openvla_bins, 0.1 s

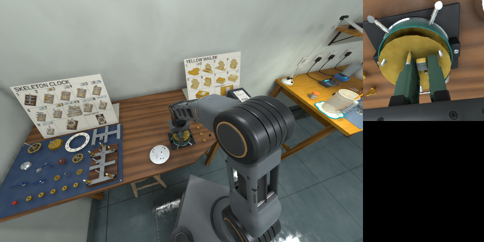R -12 68 673, -1 61 79, -96 22 -19, 15. Base. Head 17 52. Camera 643, 0 -61 -79

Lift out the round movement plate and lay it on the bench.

128 128 128 128 128 128 0 128 128 128 128 128
